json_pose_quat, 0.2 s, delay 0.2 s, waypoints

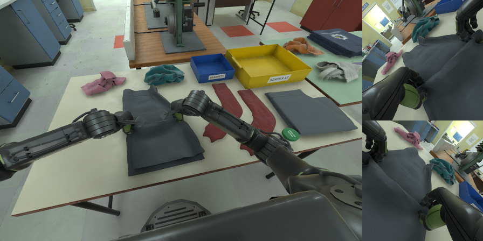R 484 -82 16, 1 1 -100, 97 23 1, 9, tips 17 42 119, 21 64 123, 4 68 123, -12 69 122, -28 70 109. L 468 124 16, 2 -1 -100, -99 11 -2, 7, tips 17 -44 118, 21 -64 124, 4 -68 124, -12 -69 122, -28 -70 110. Base. Head -12 52. Camera 95 -15 517, 60 -13 -79, -21 -98 0
{"right": {"position": [0.484, -0.082, 0.016], "rotation": [0.001, -0.621, -0.784, -0.007], "gripper": 0.009, "thumb": [0.017, 0.042, 0.119], "index": [0.021, 0.064, 0.123], "middle": [0.004, 0.068, 0.123], "ring": [-0.012, 0.069, 0.122], "little": [-0.028, 0.070, 0.109]}, "left": {"position": [0.468, 0.124, 0.016], "rotation": [0.006, -0.667, 0.745, -0.010], "gripper": 0.007, "thumb": [0.017, -0.044, 0.118], "index": [0.021, -0.064, 0.124], "middle": [0.004, -0.068, 0.124], "ring": [-0.012, -0.069, 0.122], "little": [-0.028, -0.070, 0.110]}, "base": [0.000, 0.000, 0.000], "head": [-0.208, 0.909]}

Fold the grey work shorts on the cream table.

{"right": {"position": [0.482, -0.084, 0.011], "rotation": [0.003, -0.622, -0.783, -0.003], "gripper": 0.017, "thumb": [0.016, 0.033, 0.122], "index": [0.021, 0.064, 0.124], "middle": [0.004, 0.067, 0.123], "ring": [-0.012, 0.062, 0.122], "little": [-0.028, 0.065, 0.109]}, "left": {"position": [0.466, 0.125, 0.012], "rotation": [0.005, -0.667, 0.745, -0.006], "gripper": 0.017, "thumb": [0.015, -0.032, 0.123], "index": [0.021, -0.063, 0.125], "middle": [0.004, -0.066, 0.124], "ring": [-0.012, -0.063, 0.122], "little": [-0.028, -0.065, 0.110]}}
